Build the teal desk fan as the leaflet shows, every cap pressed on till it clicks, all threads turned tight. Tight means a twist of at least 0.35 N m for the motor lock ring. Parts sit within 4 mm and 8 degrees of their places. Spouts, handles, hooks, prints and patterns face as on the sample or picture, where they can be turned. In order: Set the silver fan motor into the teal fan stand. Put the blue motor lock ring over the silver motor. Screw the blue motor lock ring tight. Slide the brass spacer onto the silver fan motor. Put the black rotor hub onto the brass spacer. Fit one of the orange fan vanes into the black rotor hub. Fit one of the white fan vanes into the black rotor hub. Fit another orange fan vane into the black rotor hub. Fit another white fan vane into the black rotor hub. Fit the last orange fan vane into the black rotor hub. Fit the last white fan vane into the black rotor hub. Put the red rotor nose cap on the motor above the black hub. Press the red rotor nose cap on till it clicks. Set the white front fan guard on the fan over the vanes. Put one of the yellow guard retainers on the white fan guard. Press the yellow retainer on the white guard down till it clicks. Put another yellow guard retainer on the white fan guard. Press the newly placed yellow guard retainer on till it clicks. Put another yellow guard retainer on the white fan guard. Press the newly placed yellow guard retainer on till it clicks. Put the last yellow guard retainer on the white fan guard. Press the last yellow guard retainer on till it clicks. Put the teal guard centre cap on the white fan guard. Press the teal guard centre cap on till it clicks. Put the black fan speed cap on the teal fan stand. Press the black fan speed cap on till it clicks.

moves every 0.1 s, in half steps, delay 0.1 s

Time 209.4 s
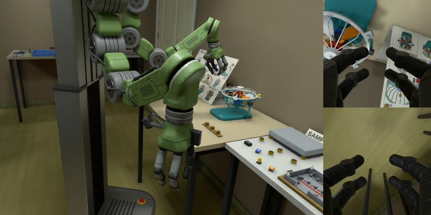C521 R511588374500600500547499588035t519474646i518525647m482525647r482475646e473551435 L578570592527592527428501570024t519520647i518480647m482480646r482520647e495553566

L447550608500454500500
L447548608502454501500
L445546607502454501500
L445544607500454500500
L442542607500456500500
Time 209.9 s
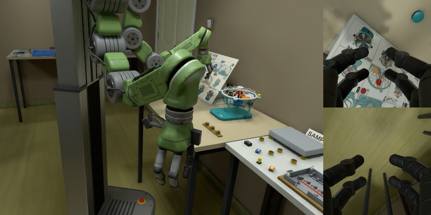C521 R512588374500600500547500588035t519474646i518525647m482525647r482475646e473551435 L564583620514593535406501535024t519520647i518480647m482480646r482520647e491557571

L440542607502456501500
L440542607502458501500
L439542605500458500500
L439542605500458500500
L436542605502460501500
